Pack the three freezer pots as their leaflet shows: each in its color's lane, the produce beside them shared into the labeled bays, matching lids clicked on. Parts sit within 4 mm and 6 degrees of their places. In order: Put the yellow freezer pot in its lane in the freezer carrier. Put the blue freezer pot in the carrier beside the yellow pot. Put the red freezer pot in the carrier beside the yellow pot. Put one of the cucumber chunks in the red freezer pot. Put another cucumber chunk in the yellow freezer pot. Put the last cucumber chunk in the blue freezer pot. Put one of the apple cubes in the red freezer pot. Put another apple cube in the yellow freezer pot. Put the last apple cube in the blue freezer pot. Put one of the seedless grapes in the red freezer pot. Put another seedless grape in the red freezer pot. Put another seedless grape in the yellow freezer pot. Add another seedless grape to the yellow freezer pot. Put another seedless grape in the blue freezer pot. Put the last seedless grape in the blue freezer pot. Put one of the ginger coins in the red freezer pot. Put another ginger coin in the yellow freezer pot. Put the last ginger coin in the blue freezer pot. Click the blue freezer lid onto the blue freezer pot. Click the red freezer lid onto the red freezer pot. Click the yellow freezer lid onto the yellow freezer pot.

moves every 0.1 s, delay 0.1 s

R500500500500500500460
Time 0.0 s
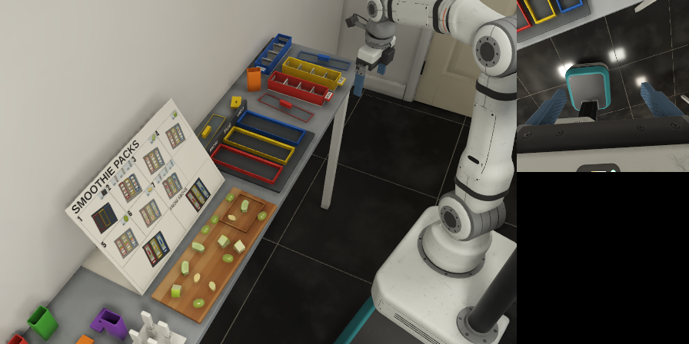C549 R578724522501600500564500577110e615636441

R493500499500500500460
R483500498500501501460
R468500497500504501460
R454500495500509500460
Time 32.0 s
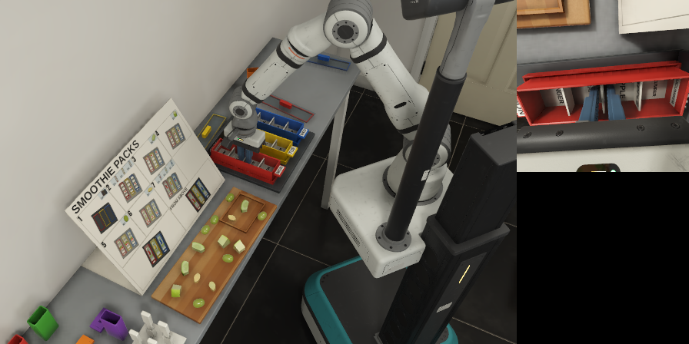C549 R492785504500600500410500544014e551654490

hold
R500491500
R500481500
R500472500
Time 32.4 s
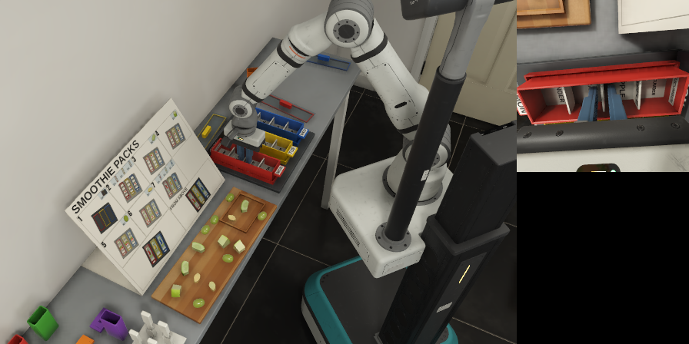C549 R492782504500600500410500544014e551654490

R501470498500500500514
R501475488500499500500
R500483475500497500500
R500491459500493500500
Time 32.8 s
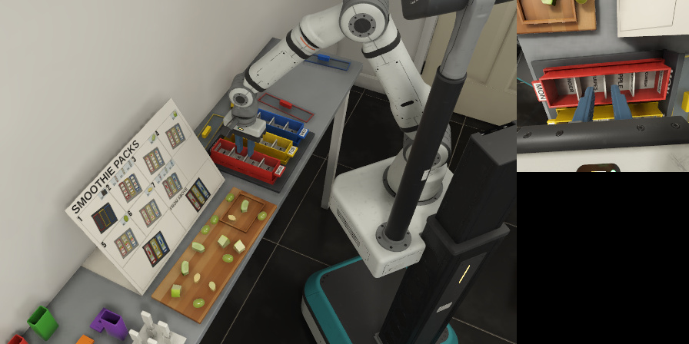C549 R493772501500600500410500544028e558649488

R501496449500489500500
R502499445500488500500
R501503445499488500500
R501511448499488500500
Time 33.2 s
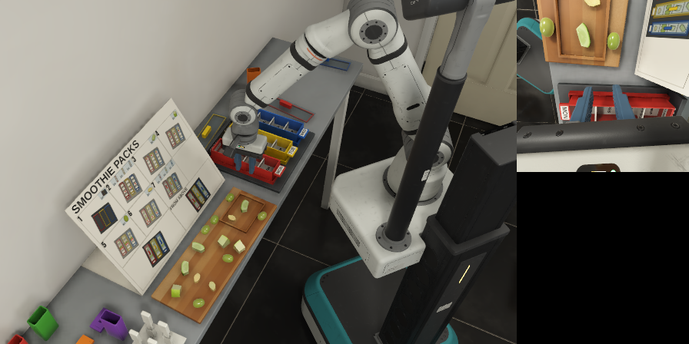C549 R493770481500600501405499530028e560647479

R501517454499489500500
R501519468500493500500
R500517482500497500500
R500511493
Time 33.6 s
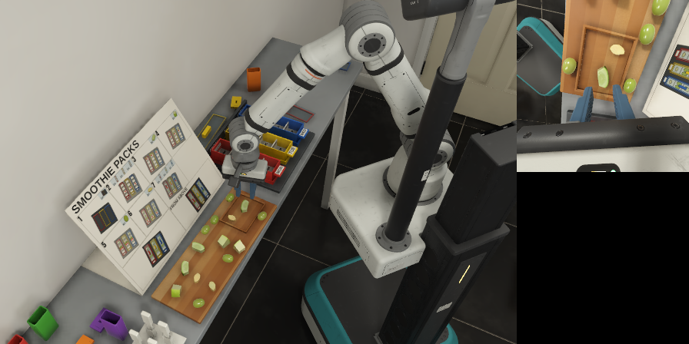C549 R494777465500600501402500518028e557649471

R500504498499499500500
hold
hold
hold
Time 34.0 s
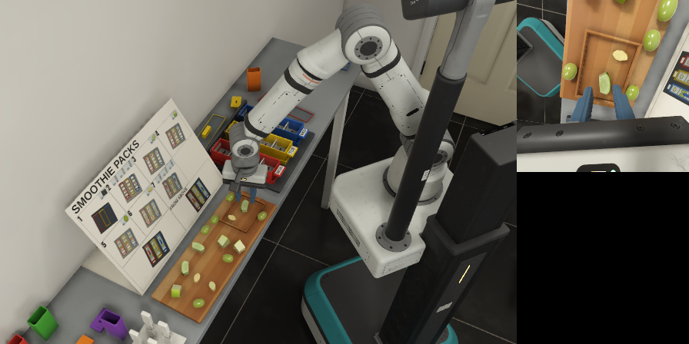C549 R494779464500600500401500517028e555650470

hold
R499500500
hold
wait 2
R499503500
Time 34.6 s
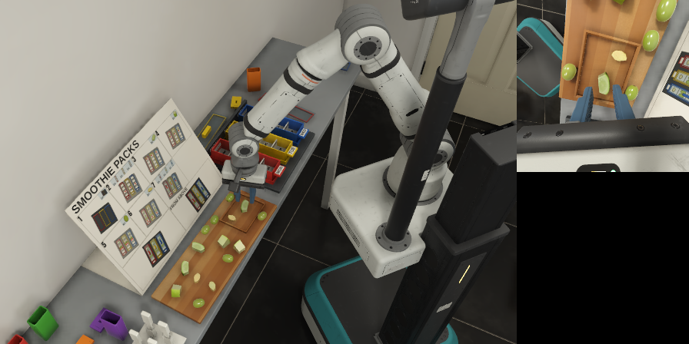C549 R493779464500600500401500517028e555650470

R498507499
R498511499
R500513500
R500511500
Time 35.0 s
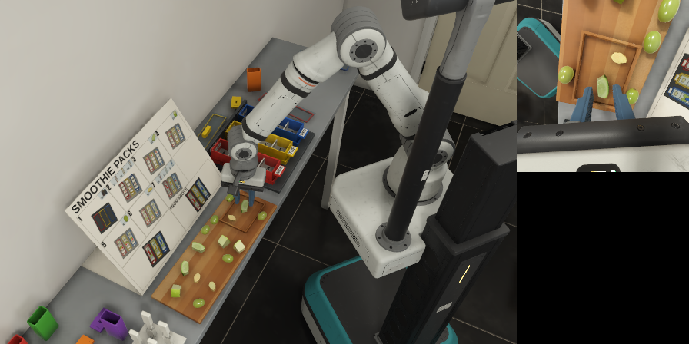C549 R493782463500600500401500517028e553651470

R500509500500500500488
R500505500
hold
R500501500
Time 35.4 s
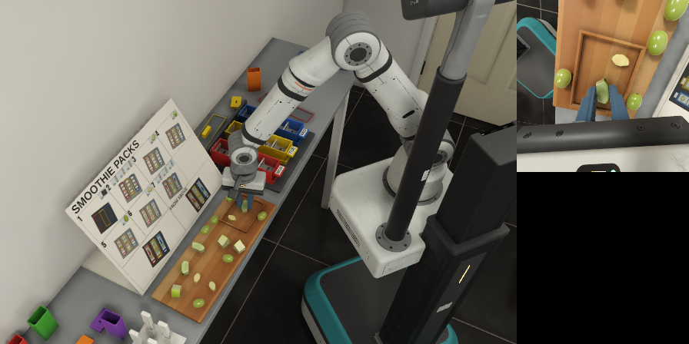C549 R493785463500600500401500517018e551653470

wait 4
R500492500
R499483502500499500500
R496475510500497500500
R493474521500494500500
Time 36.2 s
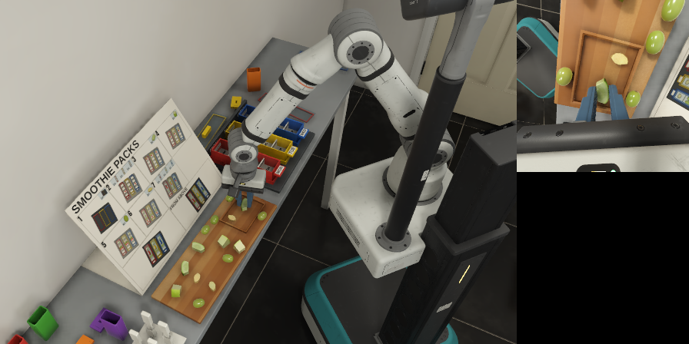C549 R493782464500600500401500516018e553652470

R488477534500490500500
R485481543500486500500
R483488549500484500500
R483493550501483500500
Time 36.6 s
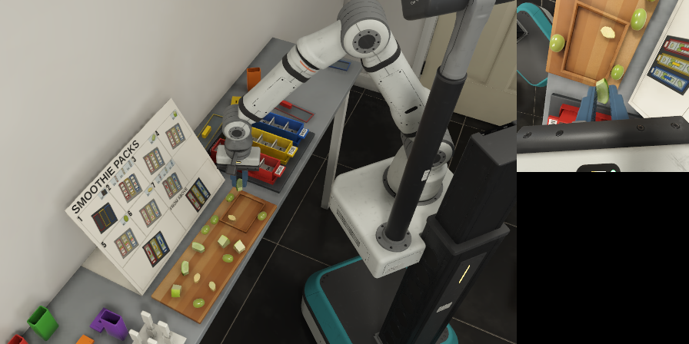C549 R488773476500600500400500503018e556649476

R483497551501483500500
R482499550501484500500
R482501550500485500500
R484502546500486500500
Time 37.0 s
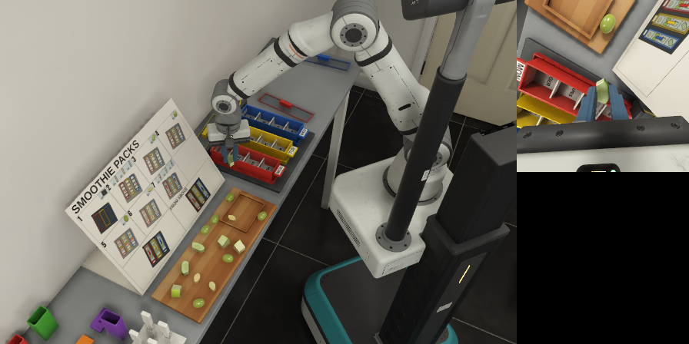C549 R481771496500600500402500480018e552652485

R488503536500491501500
R492504523501496501500
R496503511
hold
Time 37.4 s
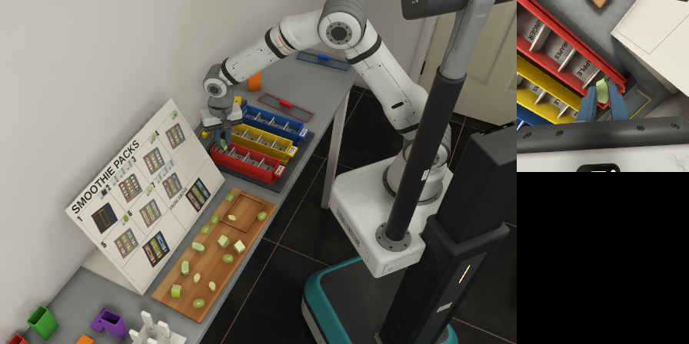C549 R476772511500600500406500467018e548657493

R500500500500500500500
hold
hold
R501503500
R502507500
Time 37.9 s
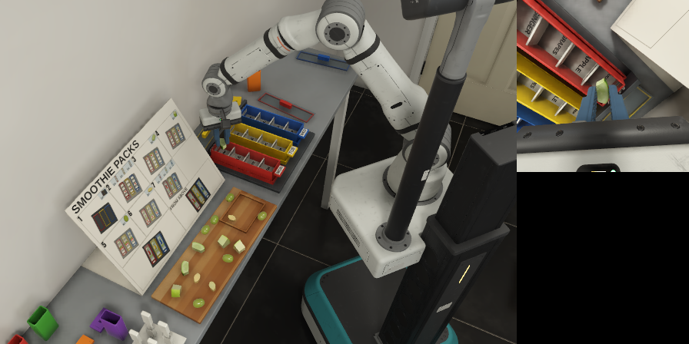C549 R475773512500600500406500467018e547657493

R502517500
R501524500
R500524500
R500518500500500500503
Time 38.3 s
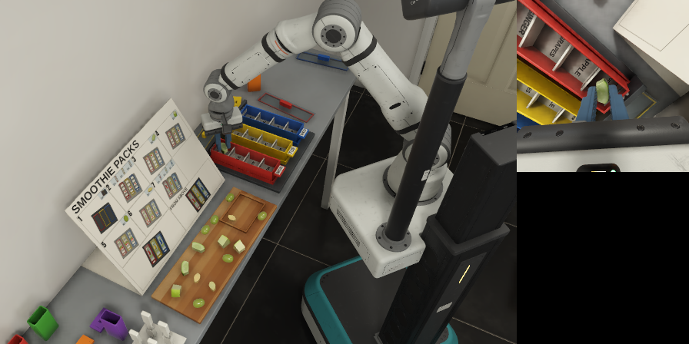C549 R476779512500600500406500467018e545660494

R500510500
R500504500
hold
hold
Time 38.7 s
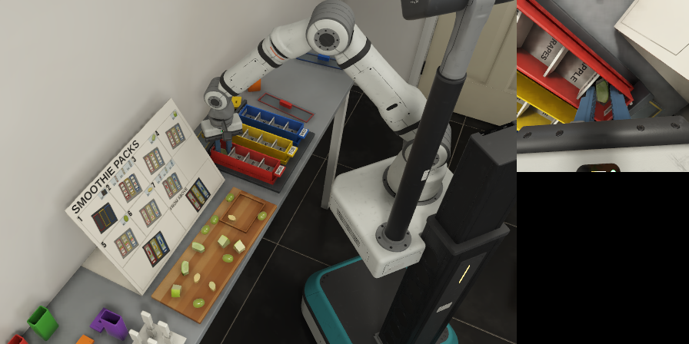C549 R476784512500600500406500467021e542662494

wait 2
R500492500
R500484500
R500474500
R501470498500500500508
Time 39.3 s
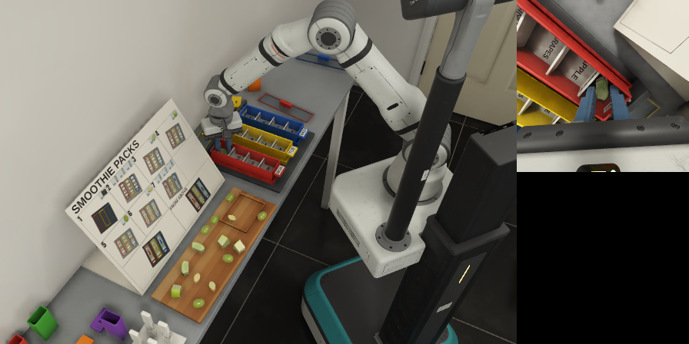C549 R476781513500600500406500467021e544661494

R502470490
R503474479500501500500
R505478464500502500500
R505482453500503500500
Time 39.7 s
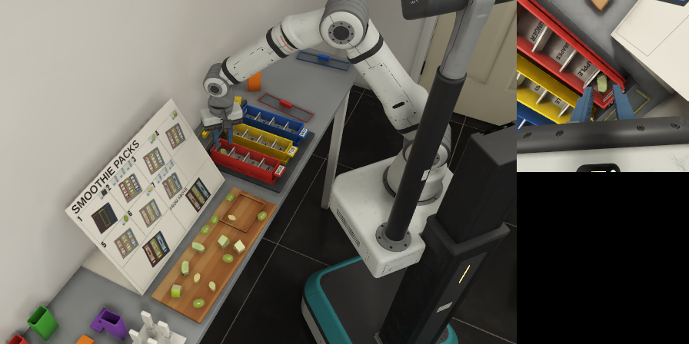C549 R477769509500600500406500467029e550655491

R505487447500503500500
R503491445500504499500
R501494444499504499500
R499496444499504500500
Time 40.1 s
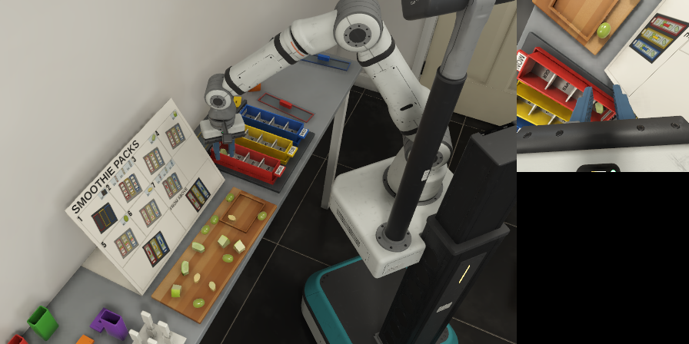C549 R478764488500600501404500471029e554651481

R497498444499504500500
R494499444500504500500
R491500444500504500500
R489501445499504500500
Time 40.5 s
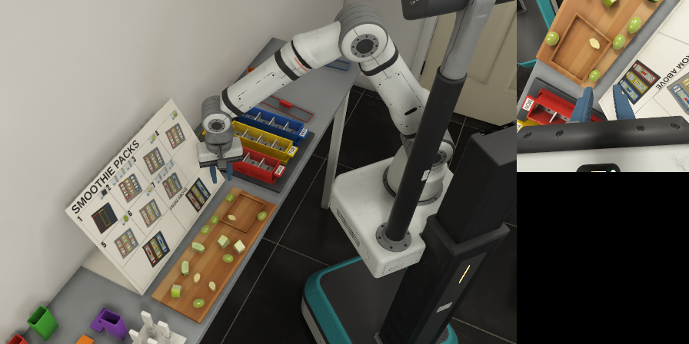C549 R477762465500600501403500477029e554651471

R486502446499504500500
R483505447499504500500
R480507448500504500500
R478510450500504500500
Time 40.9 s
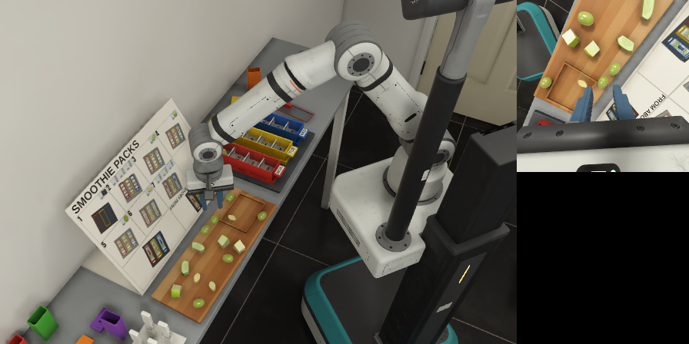C549 R472763443500600500402500483029e549655461

R476513452500504500500
R475517456499504500500
R477520462499503500500
R480522470499502501500
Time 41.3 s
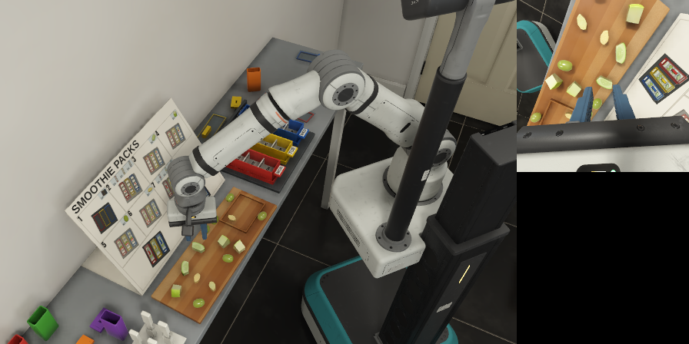C549 R463769423500600501401501488029e540666451

R486522480
R492519490
R497512497
R499504499500500500500
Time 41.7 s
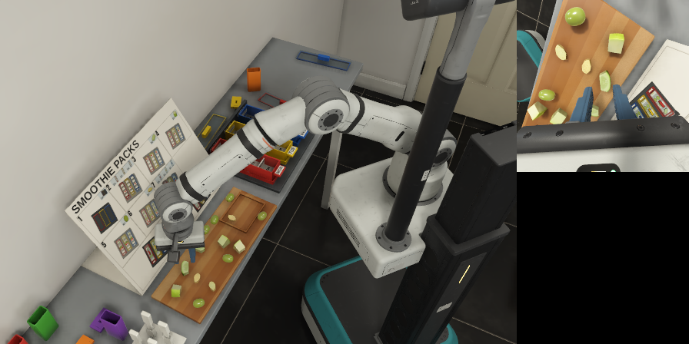C549 R456777414500600500400500490029e534676445

hold
hold
R500506501
R499512501500499500500
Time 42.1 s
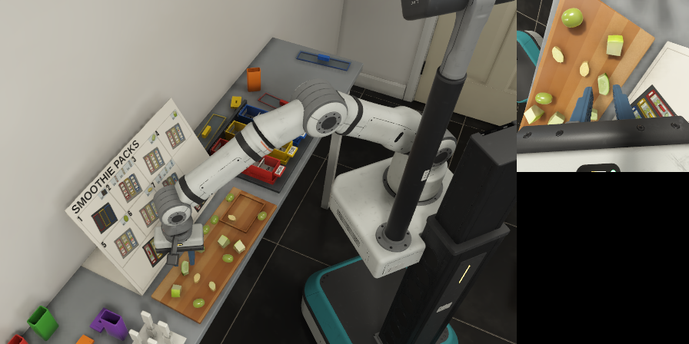C549 R456779414500600500400500490029e533677445

R499517501
R499515500500499500488
R500510500500500500500
R500504500
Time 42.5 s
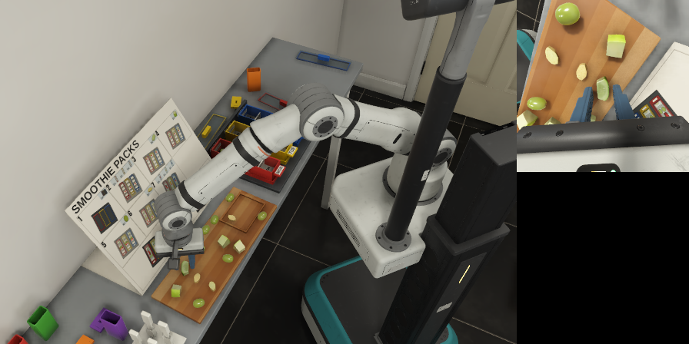C549 R456784414500600500401500489029e531680444

R500501500
hold
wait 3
R501491501
R501481503
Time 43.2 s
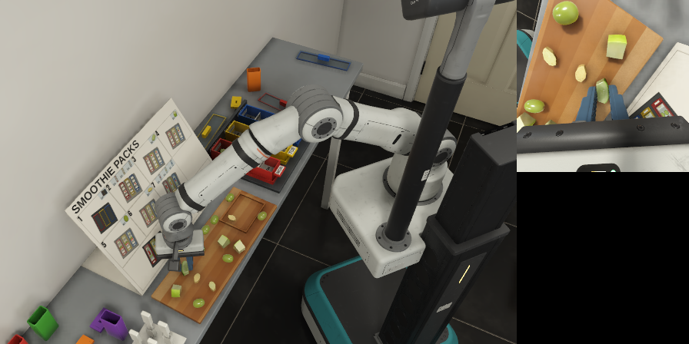C549 R456785414500600500401500489018e531680444

R502472510
R505471518500499500500
R507472530
R511475539500498500500
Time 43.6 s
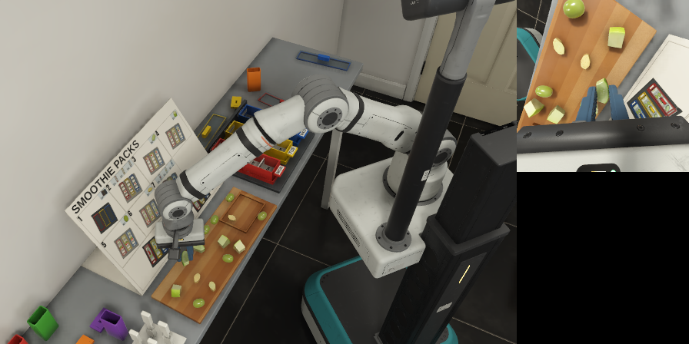C549 R457776418500600500401500489018e534674447

R512478547500497500500
R513481552500497500500
R514485555500497500500
R515488556500496500500
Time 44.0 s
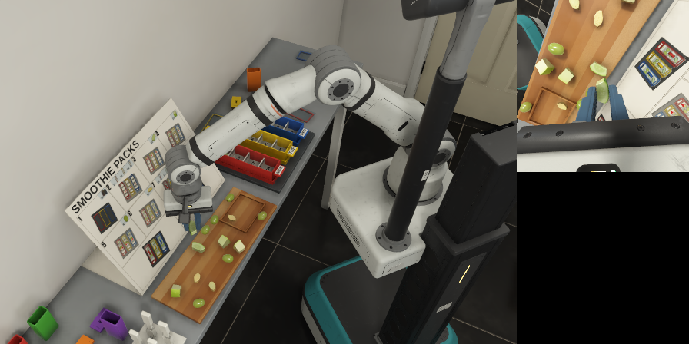C549 R461767436500600500401500486018e541664457

R515491556501496500500
R514493557501496500500
R515495557501497499500
R515497557500497499500
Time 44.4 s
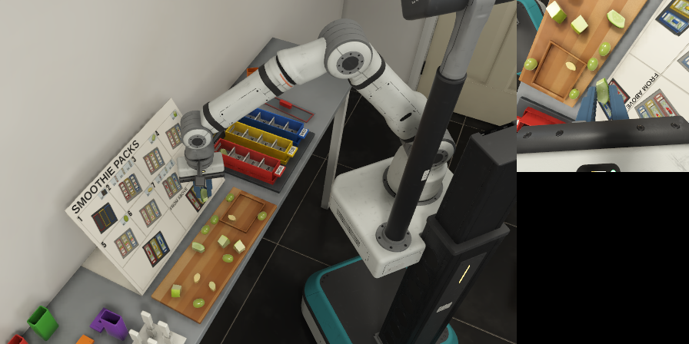C549 R467763459499600500402499480018e547656468

R515499557500497500500
R514500557500496500500
R514500557501496500500
R514500557501497500500
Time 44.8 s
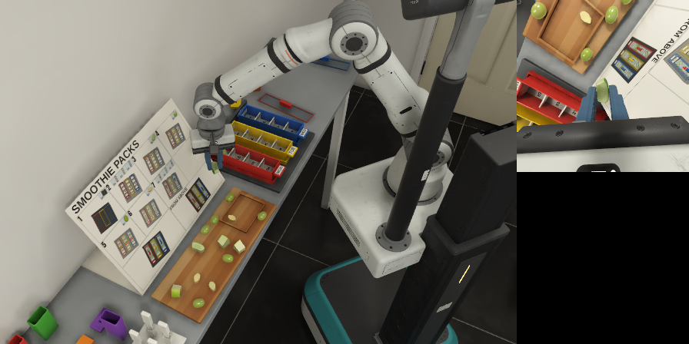C549 R473762482500600499403500476018e551652479

R515501557501497500500
R515502557500496500500
R514505556500496500500
R514509555501497500500
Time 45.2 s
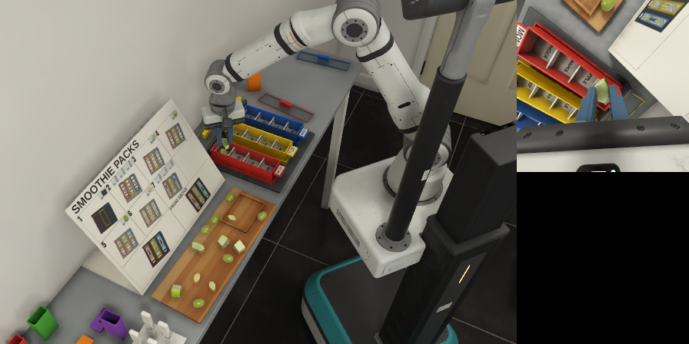C549 R479763506500600500404500471018e554651489

R514514552501498500500
R512517547501498500500
R508519533
R505518519
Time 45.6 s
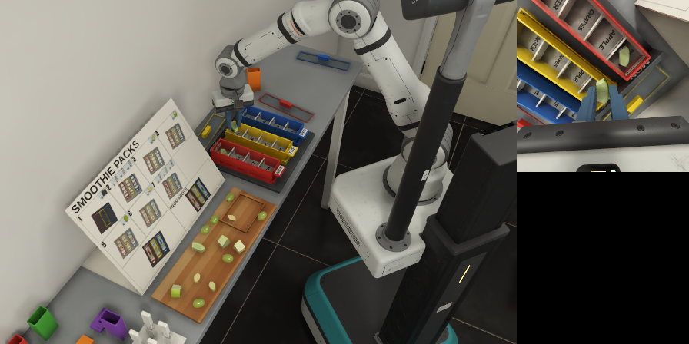C549 R484768527500600500406500467018e554653499

R502511507
hold
R500500500
hold
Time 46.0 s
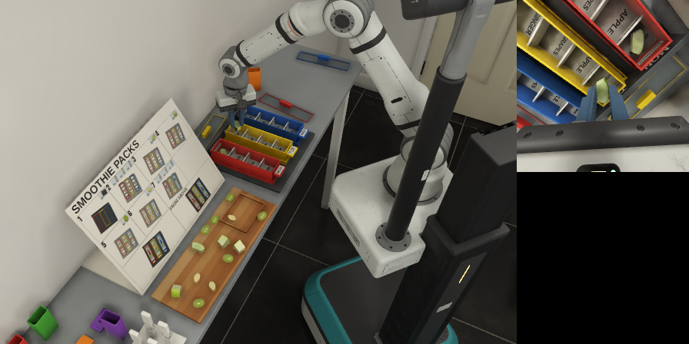C549 R486773532500600500406500467018e552656502

hold
R500505500
R500511500
R500519500
R500523500
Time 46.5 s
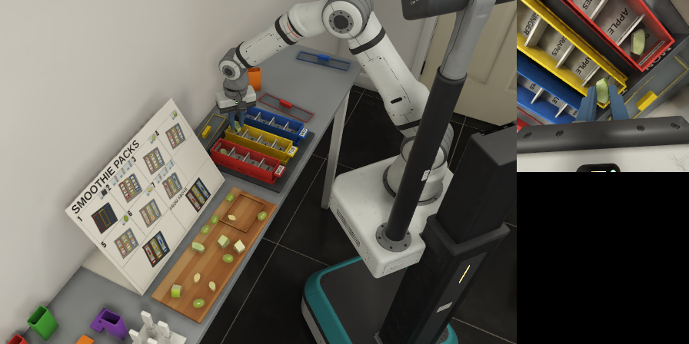C549 R486775532500600500406500467018e551656502

R500521500
R500515500500500500503
R500508500
R500504499
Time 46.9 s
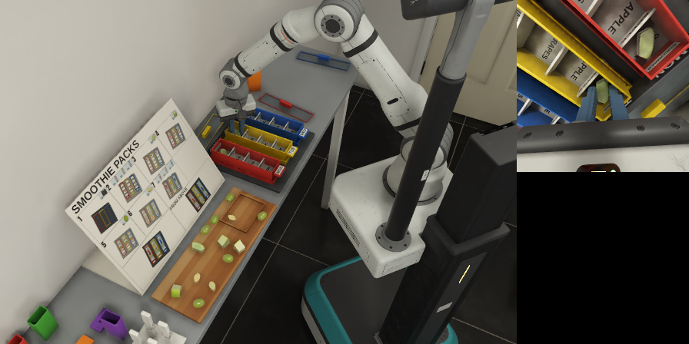C549 R485783532500600500406500467018e548660504

hold
R500500500
hold
hold
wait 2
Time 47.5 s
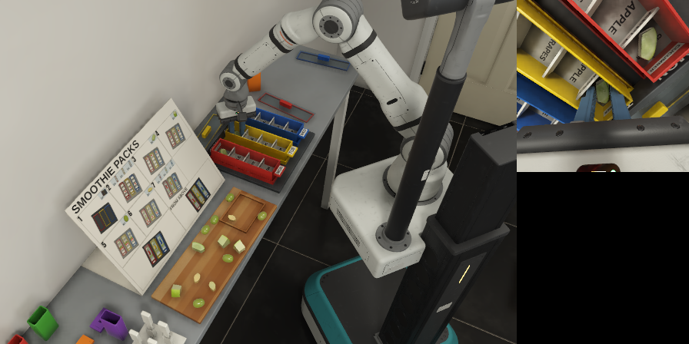C549 R485784532500600500406500467021e547661504

R500492500
R500484500
R500474500
R500470498500500500508
R498469490500502500500
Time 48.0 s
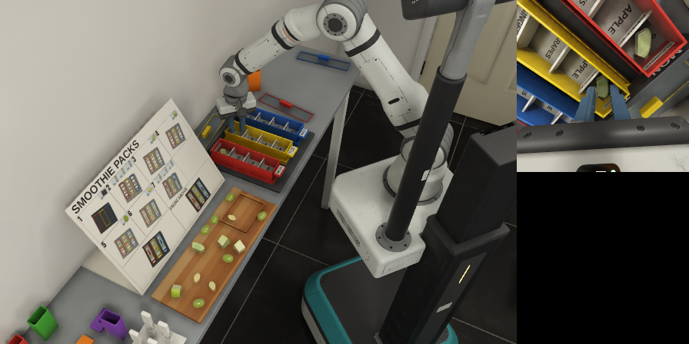C549 R485778532500600500406500467021e550658503

R496472479500506500500
R492477465500516499500
R490482454499526499500
R488487447499533500500
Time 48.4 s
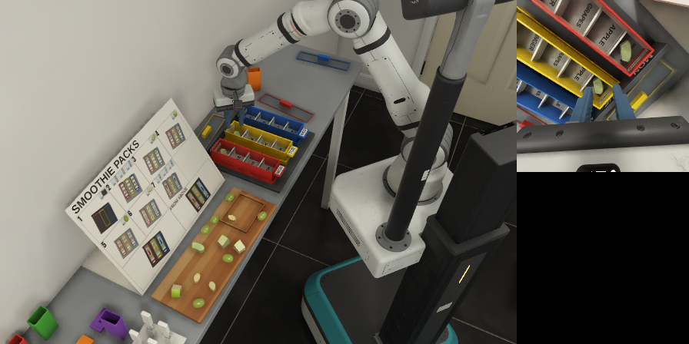C549 R484767524500600501403500476029e554653497

R488491445500537500500
R488495445500540500500
R487497445499540500500
R487499445499540500500
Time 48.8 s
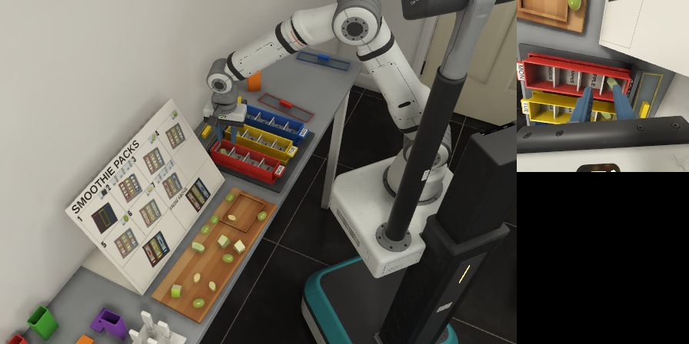C549 R479763502500600501403500526029e554651487

R487500445499540500500
R487500445499541500500
R488501445499541500500
R488503445500540500500
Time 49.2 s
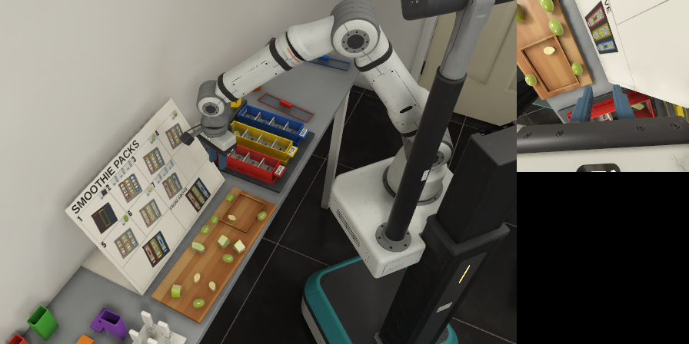C549 R474762480500600500432500574029e552652478

R487504445500540500500
R487507445499540500500
R488509446499540500500
R488513448499539500500
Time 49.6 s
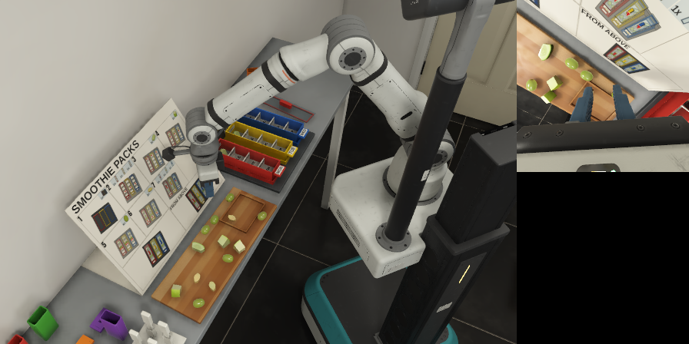C549 R469764457500600501482499598029e547656468

R489516450499537500500
R490520455499530500500
R491523462500522500500
R494523475500512500500
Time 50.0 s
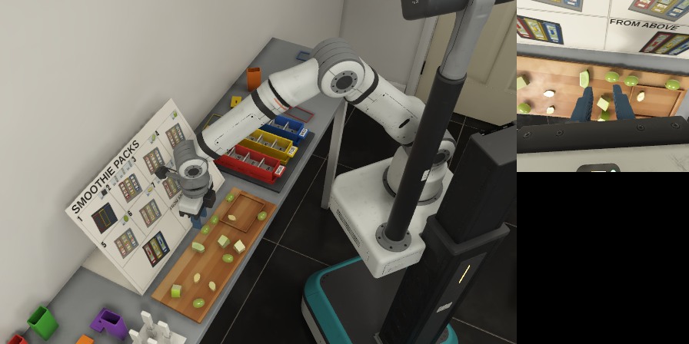C549 R464771437500600500532500595029e541663458

R497520487499505500500
R499511496
R500504499
R500500500500500501500
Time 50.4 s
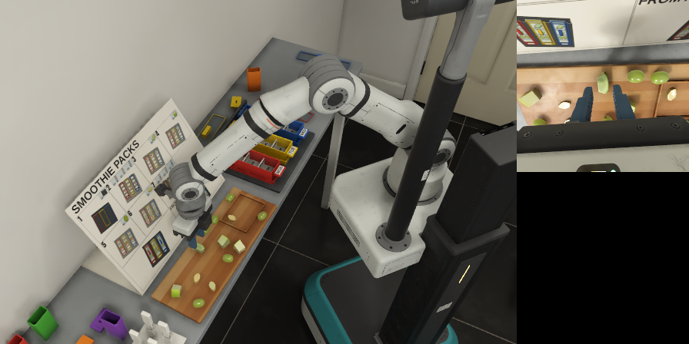C549 R463779430501600500542500591029e537669453

hold
hold
R500503501
R499507501
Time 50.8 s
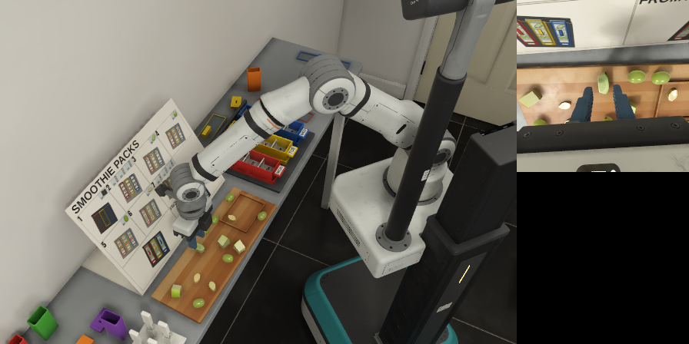C549 R463779430500600500543500591029e537669453

R499512501
R499514500
R500512500
R500509500500500500488
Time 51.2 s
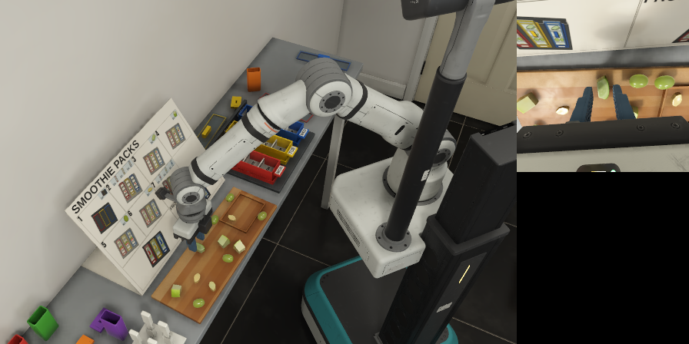C549 R462783430500600500543500591029e536671453

R500505500
R500503500
hold
hold
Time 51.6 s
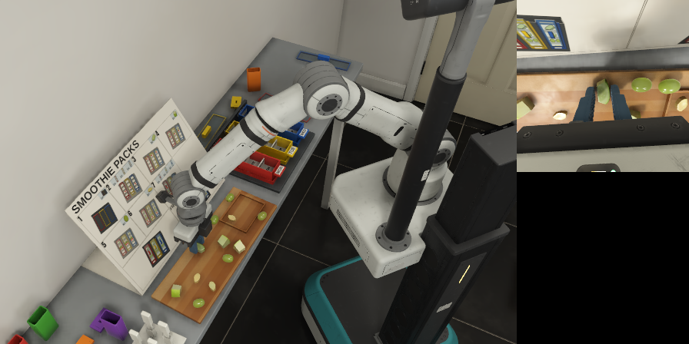C549 R462785430500600500543500591018e535672453

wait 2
R501490501
R501480503500499500500
R503473510500497500500
R506474519500494500500
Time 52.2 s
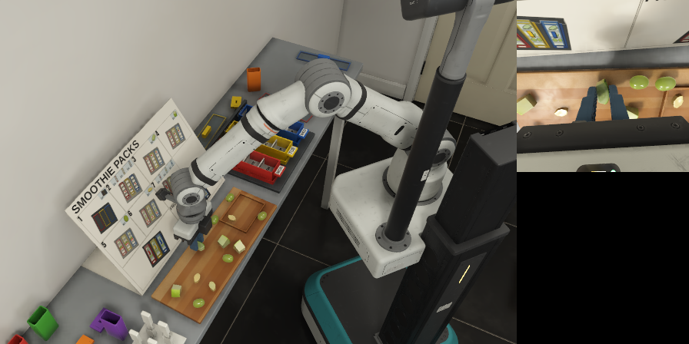C549 R462782430500600500542500591018e536670453

R509475531500488500500
R511477541500481500500
R513480548500474500500
R514484553501468500500
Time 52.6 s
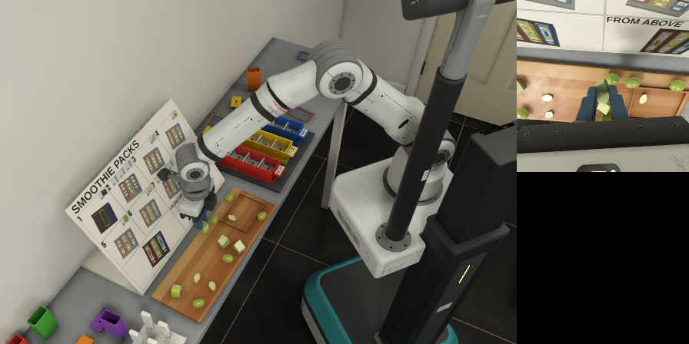C549 R466772442500600500527500596018e542662460

R515487556501465500500
R515490557501464500500
R516493557500465500500
R516496557500464500500
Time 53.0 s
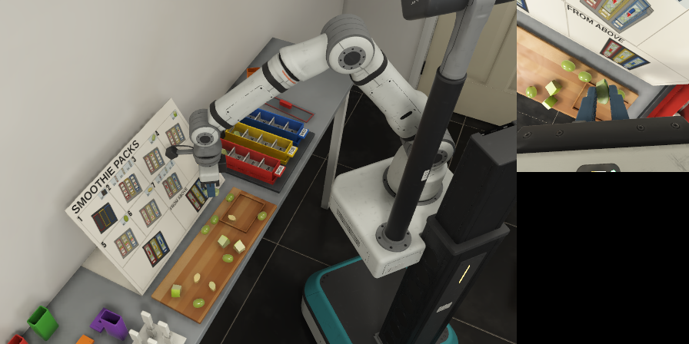C549 R471766464500600500480500598018e548655471

R516498557501464500500
R515499557501464500500
R516500558501464500500
R516500558501464500500
